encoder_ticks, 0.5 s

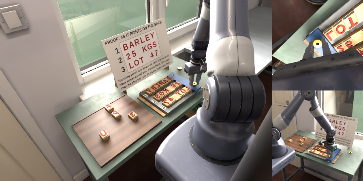R joints 47 50 97 0 32 155, 348 -303 55, 1 0 -100, 38 93 0, 25. Torso joints 507. Base. Camera -56 364 621, 63 -46 -63, -64 -77 -8
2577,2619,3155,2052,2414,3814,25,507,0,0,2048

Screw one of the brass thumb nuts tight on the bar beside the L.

2577,2619,3152,2050,2418,3846,35,507,0,0,2048
